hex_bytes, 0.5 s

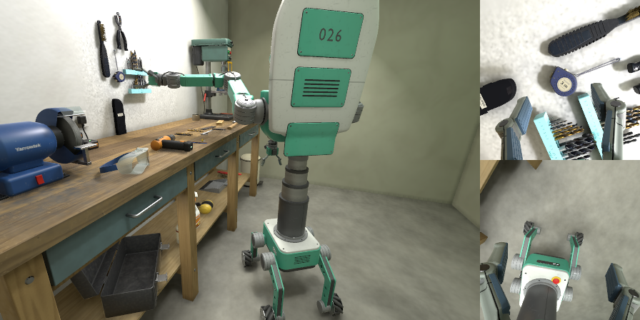R 237 534 1547, 0 100 0, 98 0 22, 116. L -597 -25 1407, -100 -4 5, 5 -98 17, 80. Base. Camera 958, 1 31 95, 100 -3 0

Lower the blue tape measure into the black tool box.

8008008008008008000008048027FE8008008004FD81A8277B9
